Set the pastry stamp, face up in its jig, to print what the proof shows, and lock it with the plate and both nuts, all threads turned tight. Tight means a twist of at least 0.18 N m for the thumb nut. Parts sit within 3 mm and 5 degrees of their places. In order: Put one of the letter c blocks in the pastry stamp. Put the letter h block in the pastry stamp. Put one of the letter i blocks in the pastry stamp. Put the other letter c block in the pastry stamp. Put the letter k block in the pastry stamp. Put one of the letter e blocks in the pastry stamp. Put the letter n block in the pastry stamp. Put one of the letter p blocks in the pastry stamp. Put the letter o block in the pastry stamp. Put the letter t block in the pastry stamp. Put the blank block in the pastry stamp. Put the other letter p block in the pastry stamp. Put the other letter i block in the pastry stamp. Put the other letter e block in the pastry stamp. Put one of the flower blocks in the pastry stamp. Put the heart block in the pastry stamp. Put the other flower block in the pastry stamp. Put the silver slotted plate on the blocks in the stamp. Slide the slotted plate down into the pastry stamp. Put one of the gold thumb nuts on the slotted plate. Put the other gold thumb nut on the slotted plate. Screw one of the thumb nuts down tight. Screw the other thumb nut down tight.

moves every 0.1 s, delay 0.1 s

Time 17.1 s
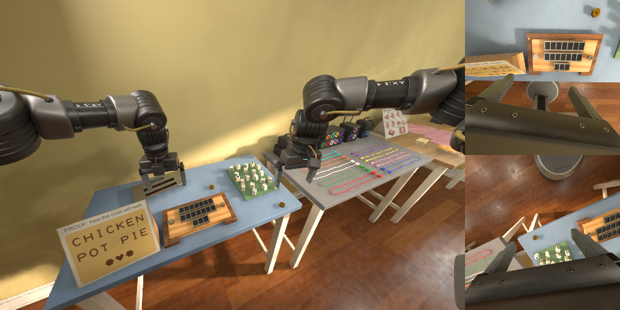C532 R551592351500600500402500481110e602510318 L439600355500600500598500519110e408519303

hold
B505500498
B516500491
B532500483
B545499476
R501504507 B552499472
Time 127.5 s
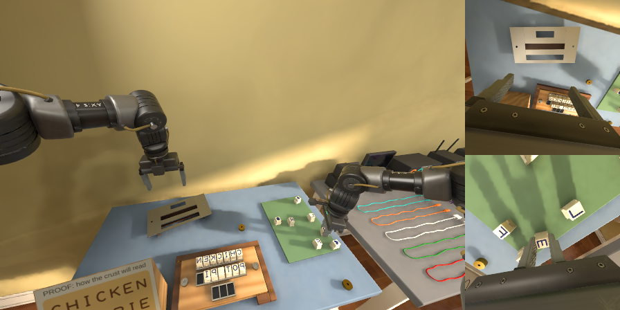C532 R597657347500600500526500597021e632556309 L439600355500600500598500519110e408519303

R500497499
R500485499
R499472500
R494463499500503500500
R486463495500508500500
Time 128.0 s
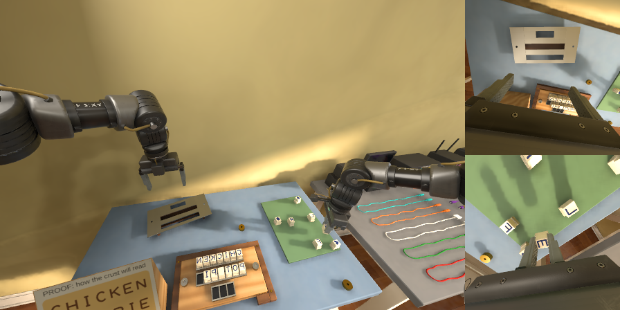C532 R596648347500600500527500596021e634552307 L439600355500600500598500519110e407519303

R467476489500520500500
R448490483500531499500e479492523
R438498479500538499500e468495532
R435500479501539500500e461497535
R435500478501540501500e456500535
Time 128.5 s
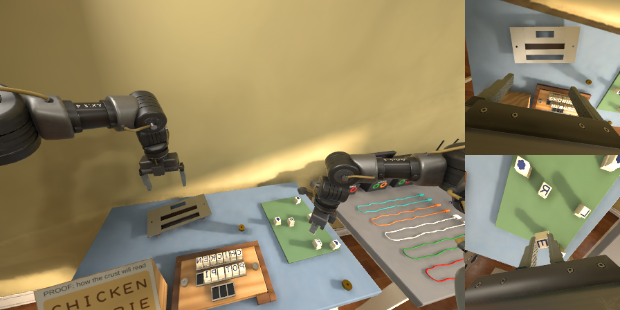C532 R572642338501600501572498570021e622548318 L439601355500600500598500519110e408519303

R436500478501540501500e449499536
R436500477501541501500e438495536
R435499478501541500500e430490534
R437500479501540500500e428492528
R436500478501540501500e425496521
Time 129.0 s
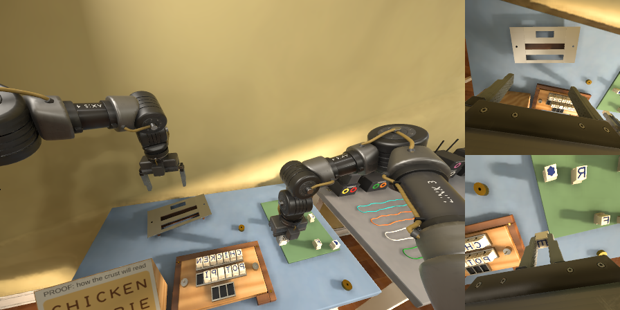C532 R539642327503600503600497506021e589546336 L439601355500600500598500519110e408519303

R436499478501540501500
R437500477501540501500
R437499478502540501500e422493501
R437500479502540501500e422490494
R436499479502539501500e429496490
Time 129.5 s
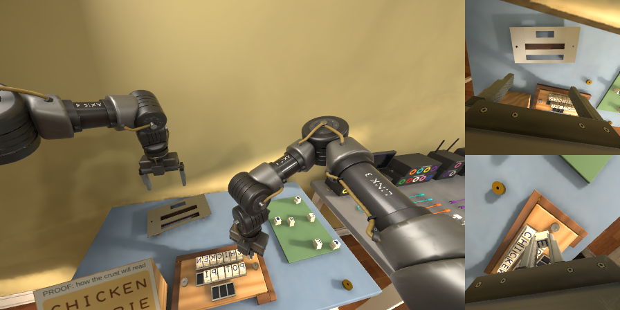C532 R506642315504600504580500440021e549543338 L439600355500600500598500519110e408519303

R436500478502539501500e432504485
R438500478502539501500e438506482
R442501480502537502500e442498477
R455505485502529502500e456499480
R471509490501519501500e470505485
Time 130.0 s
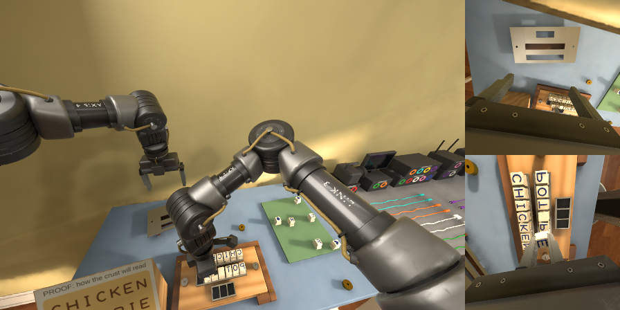C532 R476642305505600505528504404021e518544329 L439600355500600500598500519110e408519303

R486508495500509501500
hold
hold
R501500500500500500500
R500501500
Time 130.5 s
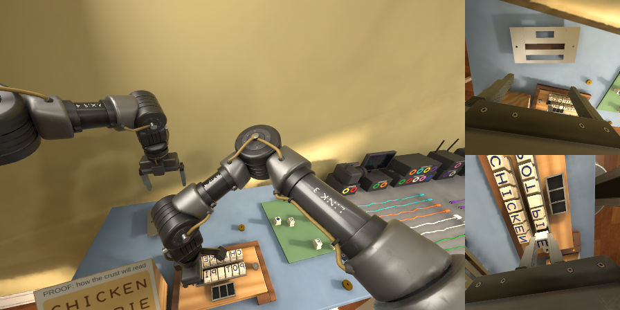C532 R472645304504600505520504402021e515546327 L439601355500600500598500519110e407519303

R500509500
R500518500
R500518500
R500513500
R500507500
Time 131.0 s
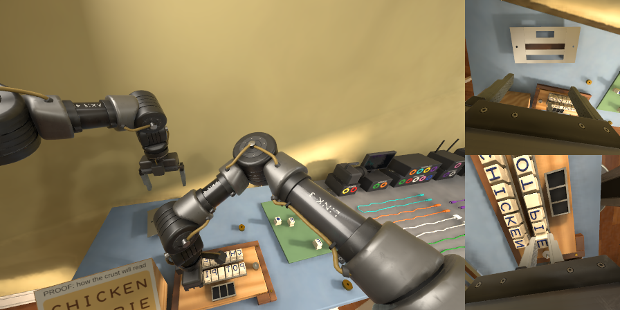C532 R472651304504600505520504402021e514551327 L439601355500600500598500519110e408519303

R499504499499500501500
R500504500497500503500
R501505501496500504500
R501504501497500503500
hold
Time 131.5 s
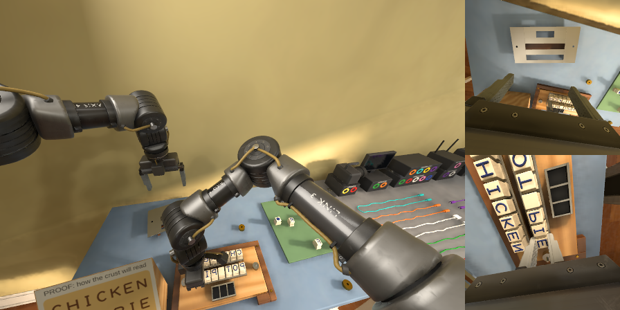C532 R472654304500600500520500402021e518554329 L439601355500600500598500519110e407519303

hold
hold
R500500500500500500510
hold
hold
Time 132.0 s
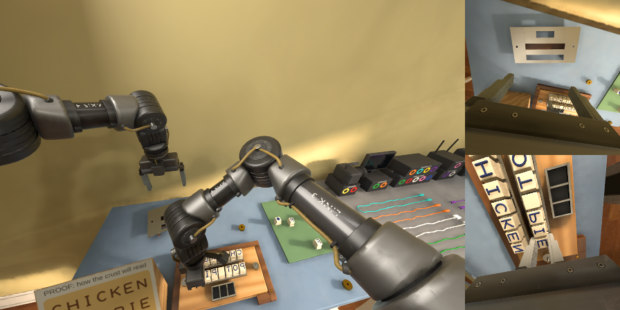C532 R472654304500600500520500402025e518554329 L439601355500600500598500519110e408519303

hold
hold
hold
R500492500
R501479500
R509472506500495500500
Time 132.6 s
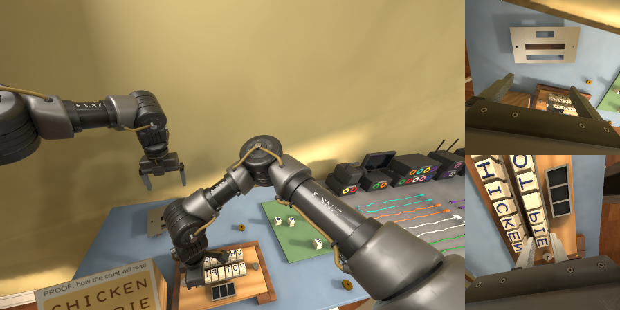C532 R472650304500600500520500402031e519551329 L439601355500600500598500519110e408519303

R524476517500486500500
R539486527500478500500e542479515
R550496535500472500500e551483516
R554502537500469500500
R554504538500469500500
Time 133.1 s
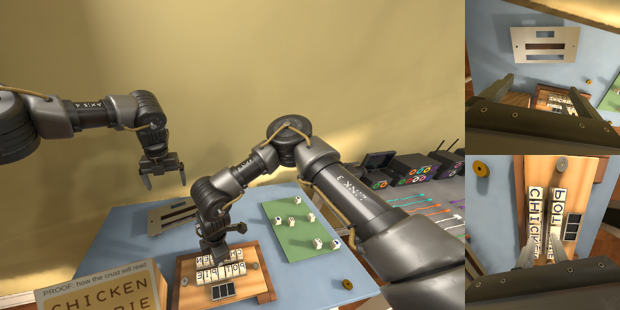C532 R491644318500600500556500417031e540542336 L439600355500600500598500519110e408519303

R554504538500468500500
R554503538500468500500
R555503538500468500500e553493500
R554504537500468500500
R554504538500468500500e551503496
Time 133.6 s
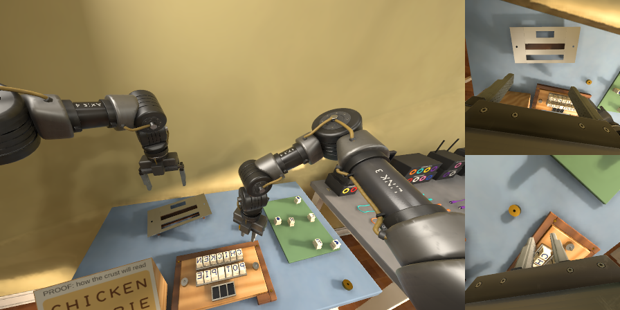C532 R519645338499600500592500460031e569539338 L439600355500600500598500519110e408519303

R554503539501468500500e551509494
R554504538501468500500e548513492
R553504536501469499500e541511491
R545507531500474500500e531512492
R531512521500481500500e520514495
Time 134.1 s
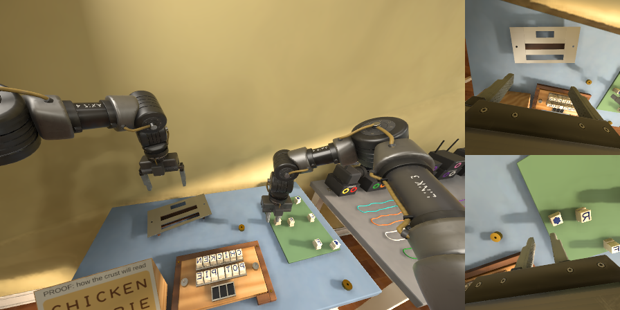C532 R546648357500600500599500512031e592545335 L439601355500600500598500519110e407519303

R516513511501489500500e509513498
R505506505e501506500
Re500501500
hold
hold
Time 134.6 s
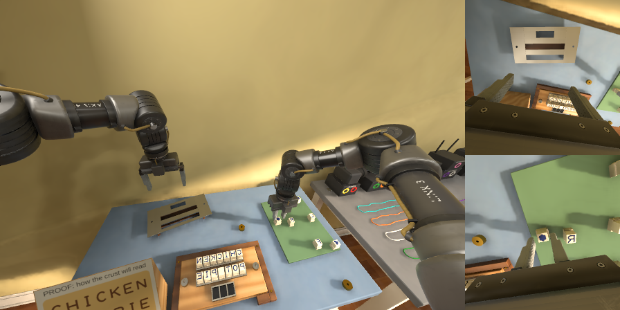C532 R550651360500600500598500522031e595548334 L439601355500600500598500519110e408519303

hold
R500507499
R500513499
R501515499
R500513500
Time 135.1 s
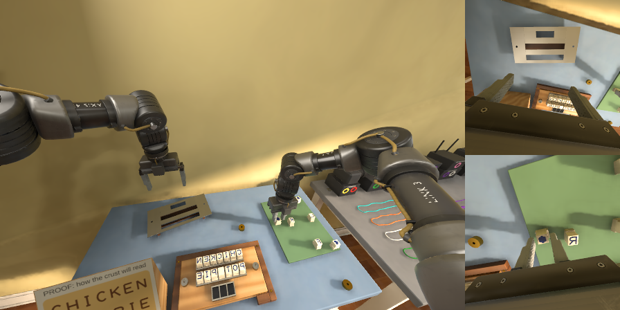C532 R551655360500600500598500521031e594550334 L439600355500600500598500519110e408519303

R500508500
hold
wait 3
R500500500500500500469
hold
hold
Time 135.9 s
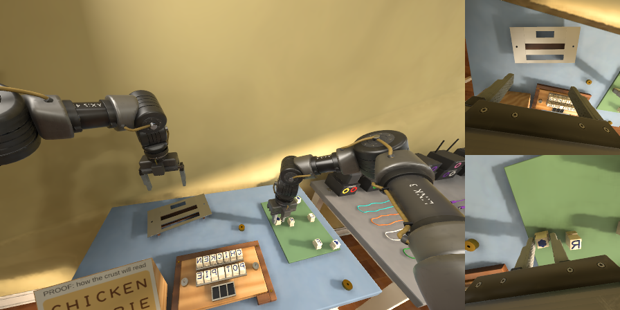C532 R551657360500600500598500521025e594552335 L439600355500600500598500519110e408519303

hold
R500498500
R500487500
R500474499
R498465498500499500500
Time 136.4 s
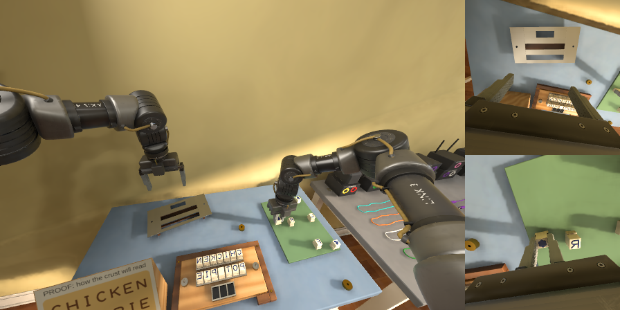C532 R551654360500600501598500521021e595549334 L439601355500600500598500519110e408519303

R494464493500495499500
R482474479500485499500
R469487464500475499500
R461496455500468499500e471491508
R459498453500466499500e464491509
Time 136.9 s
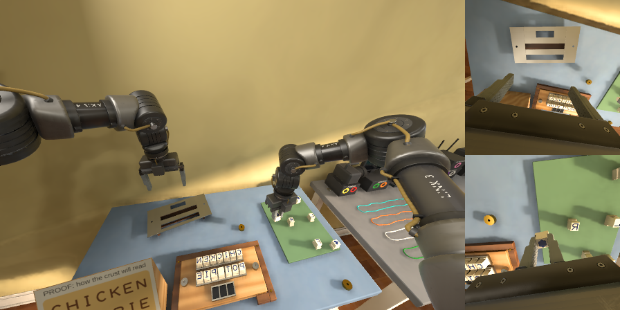C532 R542642349501600501589499545021e590540335 L439600355500600500598500519110e407519303

R459499452500465498500
R459500452500466498500
R459500452500466499500
R459500452500466499500
R460500453500466498500
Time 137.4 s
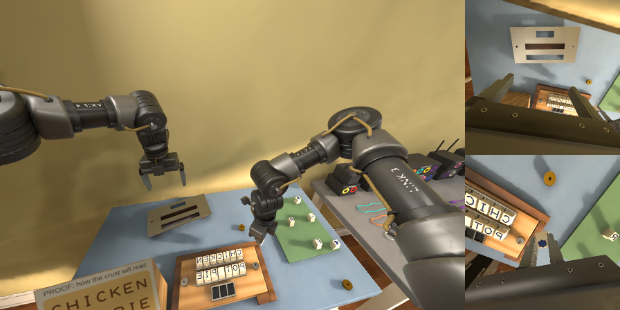C532 R521641324502600503546496589021e564539339 L439600355500600500598500519110e408519303

R460500453499467498500e433498495
R461500453499467498500
R463501456499469498500
R471506466500476498500
R482510479500485499500
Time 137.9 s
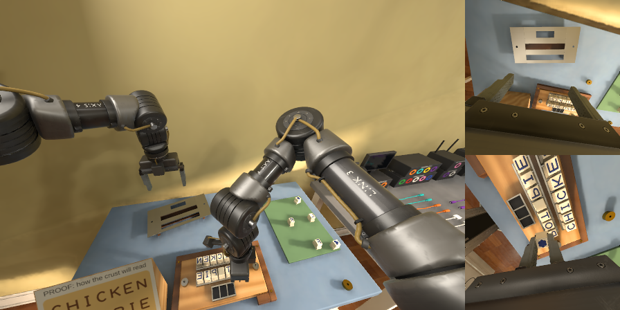C532 R501642301504600504489496599021e531540334 L439601355500600500598500519110e408519303

R492508491
hold
hold
R501499500500500500500
hold
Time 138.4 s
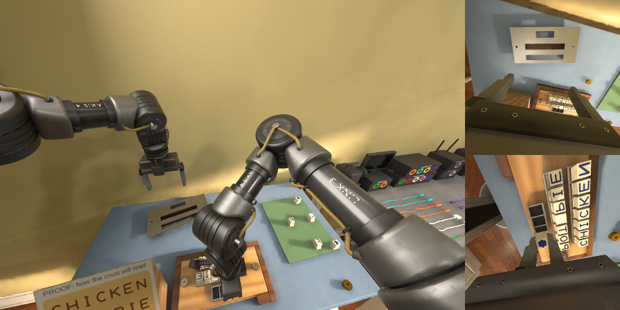C532 R498645297504600505481496598021e527542332 L439601355500600500598500519110e407519303

hold
R500510500
R500519500
R500519499
R500513500
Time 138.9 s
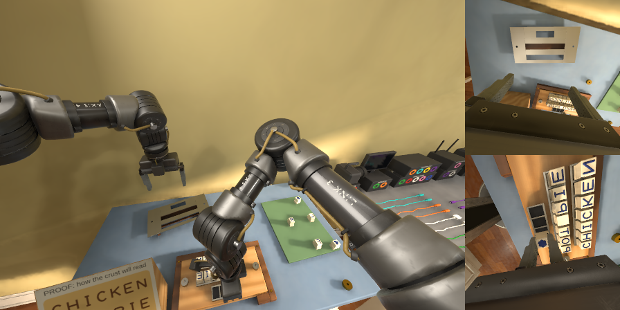C532 R498649297505600505481496598021e526547333 L439601355500600500598500519110e408519303

R500507499
R499504498499500501500
R500504499497500503500
R501505501495500504500
R501504501496500504500
